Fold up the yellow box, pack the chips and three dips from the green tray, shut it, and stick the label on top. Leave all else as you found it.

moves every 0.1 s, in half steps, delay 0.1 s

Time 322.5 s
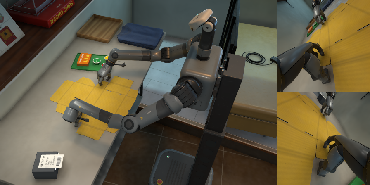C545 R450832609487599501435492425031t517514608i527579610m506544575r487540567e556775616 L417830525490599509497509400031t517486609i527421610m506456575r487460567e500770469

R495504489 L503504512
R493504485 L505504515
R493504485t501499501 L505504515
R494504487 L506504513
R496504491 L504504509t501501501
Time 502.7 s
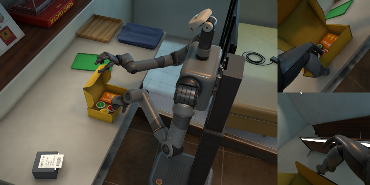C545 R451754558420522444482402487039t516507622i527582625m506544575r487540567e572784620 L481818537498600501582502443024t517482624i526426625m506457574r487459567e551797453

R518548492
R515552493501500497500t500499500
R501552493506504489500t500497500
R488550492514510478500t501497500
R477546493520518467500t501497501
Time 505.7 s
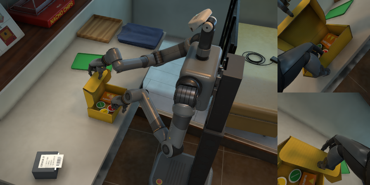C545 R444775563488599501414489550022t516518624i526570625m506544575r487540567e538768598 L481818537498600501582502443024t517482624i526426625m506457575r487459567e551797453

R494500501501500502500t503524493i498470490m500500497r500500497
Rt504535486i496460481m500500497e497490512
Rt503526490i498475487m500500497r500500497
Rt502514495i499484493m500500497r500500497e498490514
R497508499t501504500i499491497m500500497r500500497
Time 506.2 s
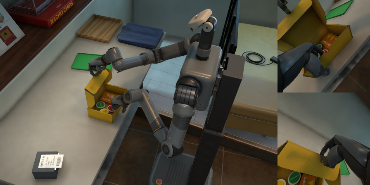C545 R444773563486599502414487550000t517539619i524551620m506544572r487540564e537765601 L481818537498600501582502443024t517482624i526426625m506457575r487459567e551797453

R497514499500500496500t501496502i500498500m500500497r500500497e498492505
R499522498498500490500t500492503i500502501m500500497r500500497
R497528499499500487500t500489503i500505502m500500497
R497536497498500486500t500488503i501507502m500500497r500501498
R497542497499500483500t500490502i501509503m500501498
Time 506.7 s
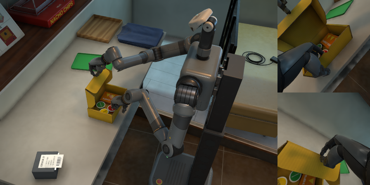C545 R445773563490599501414491550000t517535620i524550620m506544567r487540559e536763602 L481818537498600501582502443024t517482624i526426625m506456575r487459567e551797453

R497546497499500483500t500492502i501511504m500501500r500501500e497496499
R495544498t500494502m500500502r500500502e500498504
Rt501498501i500502502m500499504r500500503
Rm500499504r500500503 Lm500499504
Rm500500503r500500503
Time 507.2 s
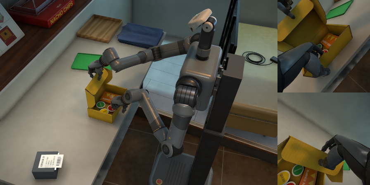C545 R445778562499600500413499550011t516524623i525560624m506544567r487541560e535762602 L481818537498600501582502443024t517482624i526426625m506457574r487459567e551797453

Ri500499500m500500503r500499503
hold
R502510499m500500502 L500514500
R513512494501500502500r500500501 L503494501
R525512491t500500501m500500501r500500501 L506468499
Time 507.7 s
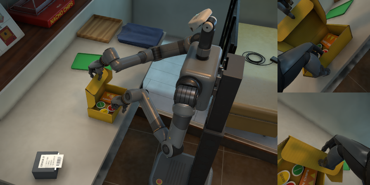C545 R446778562499600500413499550011t517524623i525559625m506543572r487540564e535762602 L481818537498600500582502443024t517482624i526426625m506456575r487459567e551797453

R531510490500500504500 L510434489501502497500m500500501
R533508490i500500499m500500501r500500501 L504424465502508499500i500501499m500500498
R536510488502500504500i500500499 L479444430502518504500i500503499m500500497
R535510486502500505500i500499500 L453466401504526505500
R535514486501500508500 L436478388507530506500
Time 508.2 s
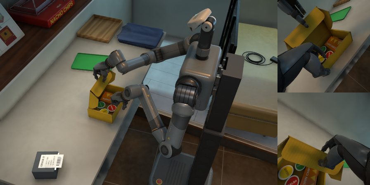C545 R453779560495600500413496550013t517523624i525561624m506543573r487540565e539767604 L481804529499600501578502438024t517482624i526426625m506456576r487459567e549795449

R538518487502500514500 L433480390508526507500
R544524485505500520500 L432478393509512511500e513476457
R548532485506500528500e543532527 L429476396513500514500e520488476
R550542484505500535500e552532533 L426478400516488517500
R548552485507500539500 L435482415516482517500
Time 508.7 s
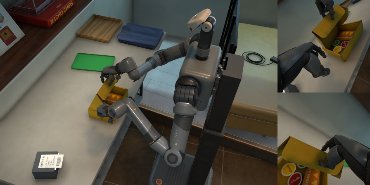C545 R463782556478597503416479550015t516523624i525565626m506544573r487540565e547774608 L463798501491599510566514426024t517482624i526426625m506456575r487459567e552788434

R544560485507500539500 L464492455509488509500
R538564487505498531500 L488498488
R524560494502498514500
hold
Rt501506498i498473495m500498498
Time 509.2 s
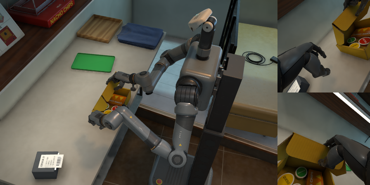C545 R471786553446584508428449547022t516524624i527580627m506546576r487540565e558779614 L454795490482597517570524433024t517482624i526426625m506456575r487459567e555788434

Rt501513497i497466492m500499497r500500499
Rt501513497i497465492r500500498
Rt501512497i497464491m500499496r500500497 L495502504
Ri497464491 L494502507
Rt502507497i497463490m500499496r500501498
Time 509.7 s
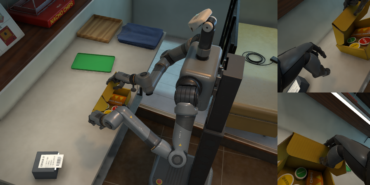C545 R471786553445583509429448547014t517533622i526580627m506547575r487540563e558779614 L454795490483597517570524433024t517482624i526426625m506456575r487459567e555788434

Rt502507498i497462490r500501498
Rt501506498m500499497r500501497
Rt500501500i497466492m500499497
Rt500496501i498471494r500501497
R503544501494498487500t500494502i498473495m500499497 L496502506504502500500
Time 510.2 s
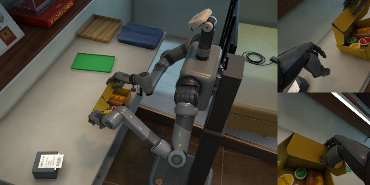C545 R471786553445583509429448547010t518537620i526579627m506548574r487542560e558779614 L454795491483597517570524433024t517482624i526426625m506456575r487459567e554788434

R497532503494498481500t500492502i498475496m500499497 L498500525518514501500
R494518505494496476500t500493502i498476496r500500501 L499500542533526500500
R487506506495496474500t499494501i498477496m500498499r500499502 L498500549540532502500
R485496505495496474500i498479497m500497500r500499503e480488496 L499502551540532502500
R483488506496496476500t500497500i499483497m500497500r500499503 L500502553540532502500
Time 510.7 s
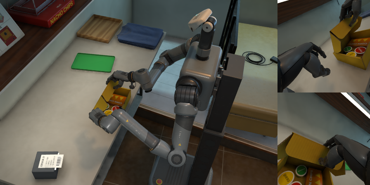C545 R470785553454589506423457547017t517528623i526576627m506547570r487542559e556779613 L455795499486591538558539429024t517482624i526426625m506456575r487459567e554789436

R481482506496498476500m500497500r500499503 L502500548538530501500
R475480509496498471500t501502500m500498501r500499503 L503498527524518500500
R469482510495500469500
R467484509497500469500t500507499i499491498r500500501
R468486508498500470500m500500499r500501499
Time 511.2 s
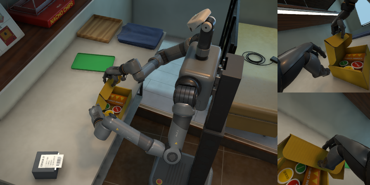C545 R465782555475597503415477547018t517520624i525566626m506543571r487540563e548774609 L455794509496579562544557430024t517482624i526426625m506456575r487459567e550792441

R480490505496500482500
Rt501505500i499495499
L501500502
Rt501504500r500500501
R501500502501500502500m500500501
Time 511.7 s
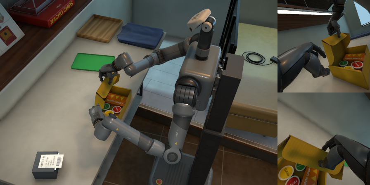C545 R461779556492600500412493547016t516521624i525564626m506543570r487541562e543770606 L455794509496579562544557430024t517482624i526426625m506456575r487459567e550792441

Rt501503500i500495499r500499502
Rm500500502 L501502497
R500502500i500496499 L503500497
Rr500500501 L504500498
hold
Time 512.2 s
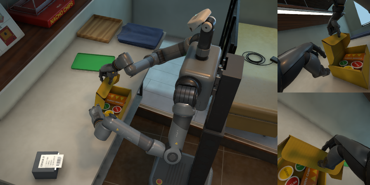C545 R461779556491600500412492547016t516520624i525563626m506543572r487540564e543770606 L455794508496579562544557430024t517482624i526426625m506456575r487459567e550792441

Rm500500501
hold
L505500506
L520500520
L527500530
L523500531
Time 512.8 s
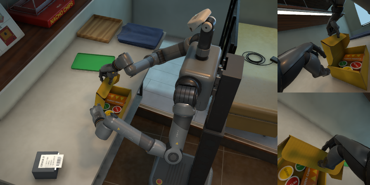C545 R461779556491600501412492547016t516520624i525563626m506543573r487540565e543770606 L457794510496579562544557430024t517482624i526426625m506456575r487459567e551792441

L514500527
L509502525
L506502519
hold
hold
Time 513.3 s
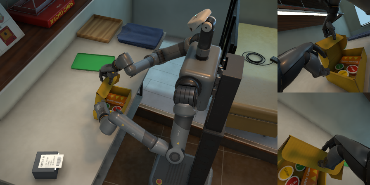C545 R461779556491600501412492547016t516520624i525563626m506543573r487540565e543771606 L462794517496579562544557430024t517482624i526426625m506456575r487459567e554793442

Li500499501
hold
R506502499 L503502501i500499500
R519504494501498497500 L509508500e514504507
R531506490500498500500 L515514500
R534510489501500506500 L519518498
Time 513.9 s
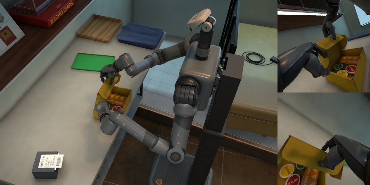C545 R463780555492600501412493546017t516520624i525564626m506543573r487540565e543771606 L463795517496579562544557430024t517482624i526426625m506456575r487459567e555794443

R534514489501500513500 L521520497
R534518489503500516500e526518519 L518520496
R533520490502500519500e530516522 L515520495
R532522492502500523500 L515522495
R525520493503500521500 L512518497
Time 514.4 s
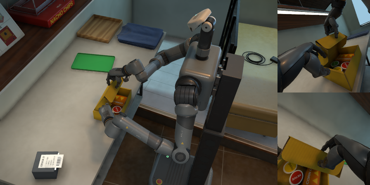C545 R471783553480598502413482546018t516520624i525565626m506543573r487540565e550776609 L467800516496578562544557431024t517482624i526426625m506456575r487459567e561794443

R515514495 L508510499
R504506498501500502500
hold
L498500501
R500502500500500500500
R508512499501500513500 L504510498
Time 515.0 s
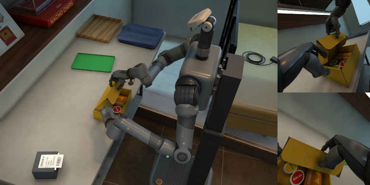C545 R474785552471596503416473546018t516520624i525565626m506543573r487540565e554778612 L469803516496578562544557431024t517482624i526426625m506456575r487459567e563794443

R524528494503500527500 L508522494
R532538492504500533500 L507522486
R531544490503500536500 L501516473
R527546492503500536500e535510519 L492504458
R525548493504500533500e527508516 L486490449
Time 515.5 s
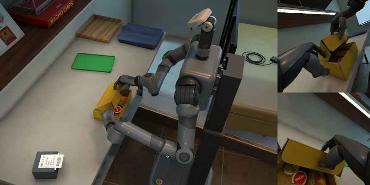C545 R480792550447585505426451545017t516520624i525565626m506543573r487540565e562781615 L470807511496578562544557431025t517482624i526426625m506456575r487459567e565794443

R515536495504500523500 L486486460
R505518498500498511500
hold
R498504501500500500500
hold
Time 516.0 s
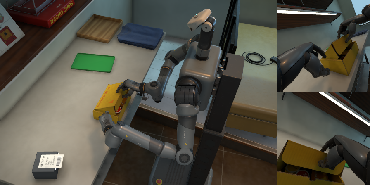C545 R483797549436576506433440544017t516520624i525564626m506543573r487540565e566782618 L468805505496578562544557430025t517482624i526426625m506456575r487459567e564793440

R502512499501500502500
R505524498501500508500
R510530498500498511500
R512532497500498511500
R508524499501500508500
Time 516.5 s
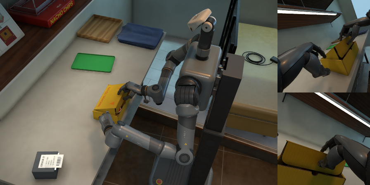C545 R485801548431572505436436543017t516520624i525564626m506543573r487540565e568783618 L468805505496578562544557430025t517482624i526426625m506456575r487459567e564793440

R502512499502500504500
hold
hold
R500500500497500484500t501504499 L477494458495482502500t500499500i500501500
R504498498497500469500t501502500i500498500e495500498 L453486416490466502500t500495500i500505500
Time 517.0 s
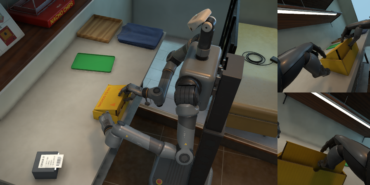C545 R485804548430571506437435543017t516520624i525564626m506543573r487540565e569784618 L467805504495579562545557431025t517482624i526426625m506456575r487459567e564793440

R505498498498500461500t500499500i500501500 L445482398490462502500
R505498496498500461500i500501500 L445484398490462502500t500499500i500501500
R507502497496500462500t499497500i500501499 L444486400488460503500t500492498i499507498m500501498r500500499
R507504497496500462500t500496500i500500499 L444484400488460503500t500499500i500501500m500501500r500501500
R507506497496500462500t500495500i500501499e485502481 L445482402489460505500t500495499i499505499m500500499r500500499
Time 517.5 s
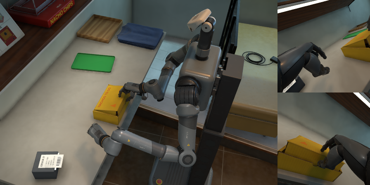C545 R488804548459591503419462544021t516519624i525569626m506543573r487540565e567785616 L451801477474584548566552446014t517475623i525432624m506456574r487459566e566790436

R507508497497500464500t500493500i501510499m500500501r500500501e483500481 L445482402489460505500t501490498i499510498m500500497r500500497
R507512497498500472500t500494499i501511498e488502483 L445484402488460503500t500502501i500498501m500500501r500500501
R508516499499500478500t501498499i501509498r500500501e496504486 L443484403488462503500r500500501
R506520499499502483500t501502500i501506499r500500501e498504490 L443484403488462503500t499507501m500500502r500500502
R504520500498502486500i500502500e499504492 L441486404488460503500
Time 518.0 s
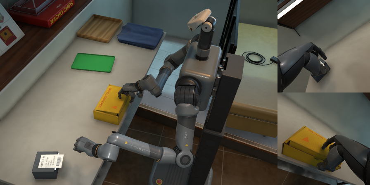C545 R491807546484599501412485545034t516512623i527581624m506543574r487540566e565786611 L435796450457586527580550467014t517475624i525432625m506457575r487460566e561789435

R502518499500500491500e502504495 L442486406488460503500
R500518500500500496500i500498500m500501501e504502498 L445486413490462502500
R500518500i500497500 L466492445492476501500
R501518502i500496500
R503512501i500495501 L499500498498498501500
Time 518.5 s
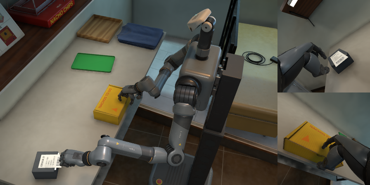C545 R491811546489599501411490545032t517514624i527582624m506544575r487540567e565786610 L422793430451587508586550487016t517476623i526431625m506456575r487460567e551790437

Ri499495501 L499500503
Ri499493501
Ri499492500
Ri499491500
Ri499491500
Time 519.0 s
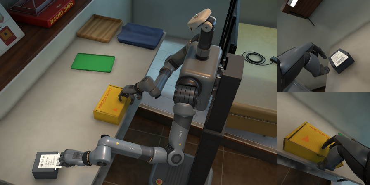C545 R491811546488599501412489545032t517514624i527581625m506544575r487540567e565786610 L422793430451587507586550488016t517476623i526431625m506456575r487460567e550790437

R495512502t500504500i499494500 L500516515501500508500
R481512506 L503544540504502523500
R470512511i500495500 L502566558503502531500
R464514512t500508498i499493499m500500499r500500499 L498570563504502533500e540526545
R468500512t500501500i500503501m500499500r500500501 L485560549503502527500e518512525
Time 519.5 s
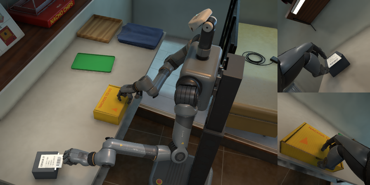C545 R487811548488599501412489545022t517518624i526569624m506544575r487540567e564786610 L423802439437577510576564488016t517476623i526431625m506456575r487460567e556794444

R478478510500498496500t500499500i501509502r500500501 L470542527502502514500e490502507
R482460523500486496500i501510502 L457524511501502506500
R485456549501466493500i500503501 L452512502
R488460571500454491500i500499500r500500499 L463506501
R487464583500450491500e530448590 L484500503
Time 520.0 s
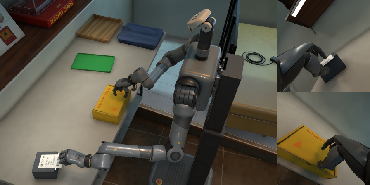C545 R482804555493600500405493530025t517518624i526576625m506543575r487540567e563782616 L413810443429570512569572488016t517476623i526431625m506456575r487460567e553795446

R484466582500448491500e529440583
R483466580502448490500
R484466577502448490500
R484466577500448491500
R487472563499458494500
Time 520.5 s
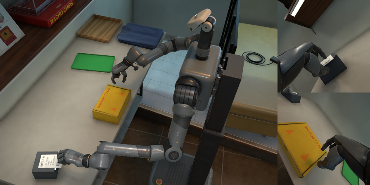C545 R478796577502600501402502482024t517518624i526574625m506543575r487540566e570767636 L412810444429570512569572488016t517476623i526431625m506456575r487460567e551794446

R494486531
hold
R501502497502500499500
hold
hold
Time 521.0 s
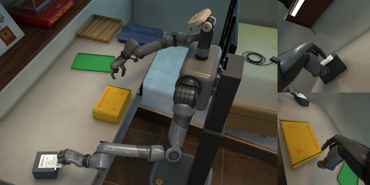C545 R477793583504600501405504469024t517518624i526574625m506543575r487540566e572760641 L412810444429570512569572488016t517476623i526431625m506456575r487460567e551794446

hold
R501500502
R502500499 L501500502
R504500498
hold
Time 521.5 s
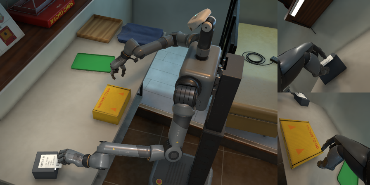C545 R477793583504600501405504469024t517518624i526574625m506543575r487540566e572760641 L412810444429570512569572488016t517476623i526431625m506456575r487460567e551794446

L500498500
hold
Lt500497501i500504500
Lt500495501i499506500
Lt500495500i499506500
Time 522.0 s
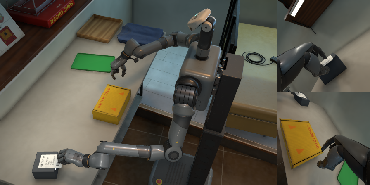C545 R478793583504600501405504469024t517518624i526574625m506543575r487540566e572760641 L412810444429570512569572488014t517475624i525432625m506456575r487460567e551795446

Lt500494500i499506500
Lt500494500i499506500
Lt500495500i499507500
Lt500494500i499507500
Lt500494499i499507499
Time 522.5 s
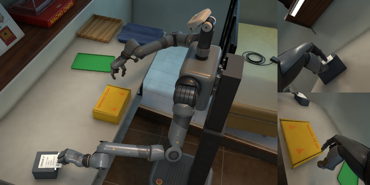C545 R478793583504600501405504469024t517518624i526574625m506543575r487540566e572760641 L412810444429570512569572488002t517468624i525441626m506456575r487460567e551795446

Lt500494499i499506499
Lt500494499i500502499
Lt500498499i500503499
Lt501494498i500508497m500500499r500500499
Lt501494498i499510497m500500497r500500497
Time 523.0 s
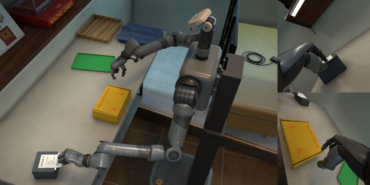C545 R478793583504600501405504469024t517518624i526574625m506543575r487540566e572760641 L412810444429570512569572488000t517464624i524445626m506456575r487460567e551795446

Lt501493498i499509497
Lm500500497r500500497
Lm500500497r500500498
Lt501492498r500499498
Lt501491497m500500498r500499498
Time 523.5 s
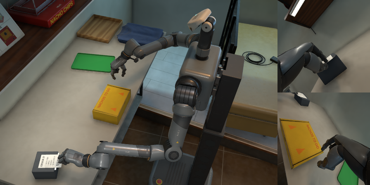C545 R478793583504600501405504469024t517518624i526574625m506543575r487540566e572760641 L412810444429570512569572488000t517464624i524447625m506456570r487459563e551795446

Lt501490497i499509496m500500498r500499498
Lt501489497i499510496m500500497r500500498
L502502499t501489496i499512495r500500498
Lt502488496i499513495m500500497r500499498
hold
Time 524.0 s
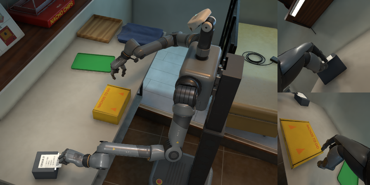C545 R478793583504600501405504469024t517518624i526574625m506543575r487540566e572760641 L412810444429569512569572488000t517463623i524447625m506456567r487459560e551795446

Lt502487496i499514494m500499498r500499498
hold
L502492499502498499500
L506478499504496498500
L513462501508492499500
L521450504514486496500
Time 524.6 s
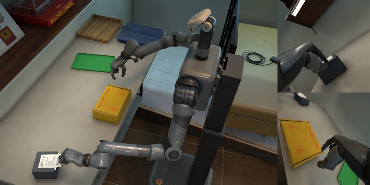C545 R477793583504600501405504469024t517518624i526574625m506543575r487540566e572760641 L412808444429570512569572491000t517461623i524449624m506455564r486457557e551796448

L524438505516482491500t502490496i499509496m500500499r500500499e499520566
L523426503517480484500e493510547
L521416502515480480500e485500516
L518408501511482475500e471494493
L517404499507484473500e451488489
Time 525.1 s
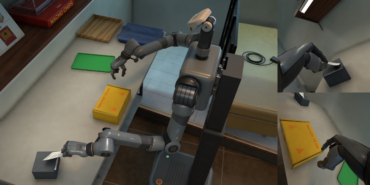C545 R478793583504600501405504469024t517518624i526574625m506543575r487540566e572760641 L418791444435576511576564511000t515460623i524451623m506455564r486457556e550799461

L515400500507484473500e433482488
L514422502505488478500
L507464501501494488500
Lt503489496
hold
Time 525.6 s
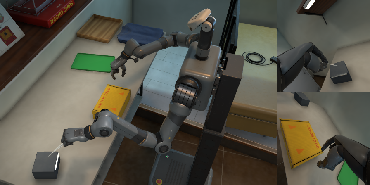C545 R478793583504600501405504469024t517518624i526574625m506543575r487540566e572760641 L423771444450587508585547524000t515460622i524452623m506455564r486457556e538796458

hold
L525508546502508505500
L549516590504514514500e576526523
L562518608503516516500e605520494
L564518607503518516500e606506472
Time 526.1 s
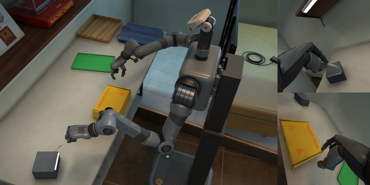C545 R477793583504600502405504469024t517518624i526574625m506543575r487540566e572760641 L428773453447584512584550520000t515460622i524451624m506455564r486457556e545798461

L560520604507520515500e598498469
R499500498 L555520602508522512500e582492472
L548518597510528507500t504489496e560490473
L541514587512534501500e536488468
L532508576513540494500e509480443
